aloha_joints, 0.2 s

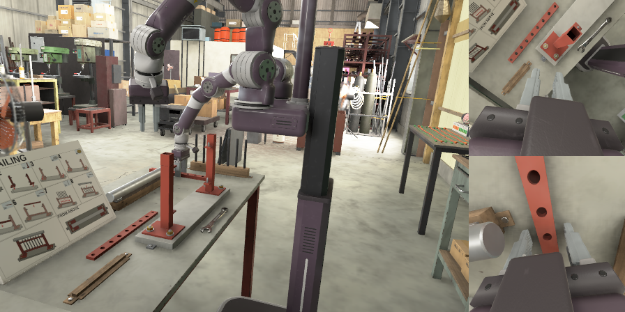R joints 13 91 15 41 0 32 -11, 526 -292 18, 0 0 -100, -3 -100 0, 54. L joints 56 -6 58 87 23 52 -130, 289 399 373, 17 -30 -94, -85 -53 1, 24. Torso joints 871. Base. Camera -194 1203 527, 28 -93 -24, -95 -30 5
[0.972, -0.108, 1.008, 1.521, 0.403, 0.915, -2.265, 0.25, 0.219, 1.597, 0.259, 0.721, -0.001, 0.561, -0.189, 0.57, 0.871, 0.000, 0.000, 0.000]

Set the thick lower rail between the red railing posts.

[0.972, -0.107, 1.008, 1.520, 0.403, 0.915, -2.264, 0.25, 0.219, 1.614, 0.250, 0.707, -0.002, 0.571, -0.197, 0.57, 0.871, 0.000, 0.000, 0.000]
